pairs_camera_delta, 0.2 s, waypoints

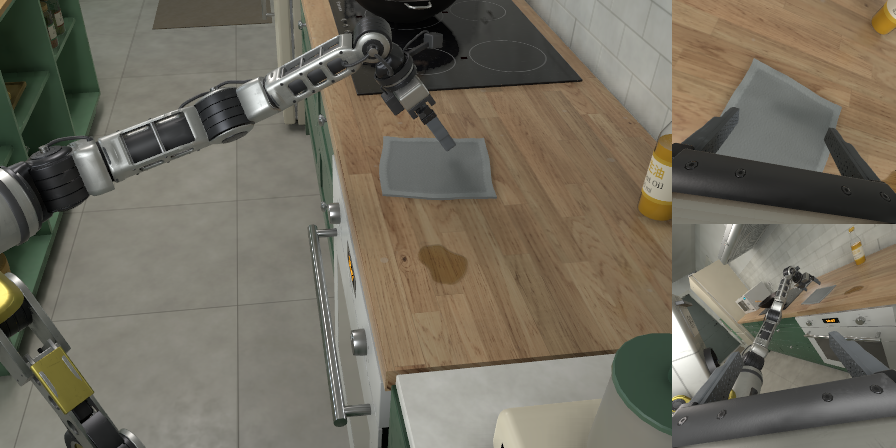R -420 43 713, 54 -41 73, 76 61 -22, 110. L 180 -171 1250, 58 62 54, 20 53 -82, 110. Camera 1616, -1 -79 -61

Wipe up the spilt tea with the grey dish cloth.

R: position x=+0 y=+0 z=+0 | L: position x=+6 y=+9 z=+4 rotation rx=+2.9 ry=-6.2 rz=-3.2
